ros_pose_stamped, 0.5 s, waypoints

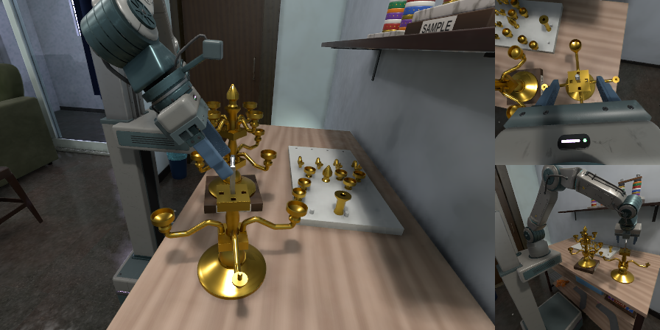R 361 -526 265, 55 14 -82, 23 -97 -1, 73. Base. Camera 439 -885 439, -9 89 -45, 99 12 3
pose: {position: {x: 0.3606, y: -0.5259, z: 0.2645}, orientation: {x: -0.948, y: -0.110, z: -0.295, w: 0.037}}
gripper: {position: 0.0725}
base: {forward: 0.0000, left: 0.0000, turn_left: 0.000}

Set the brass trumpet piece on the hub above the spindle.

pose: {position: {x: 0.4681, y: -0.4734, z: 0.2847}, orientation: {x: -0.963, y: -0.050, z: -0.264, w: 0.015}}
gripper: {position: 0.0575}
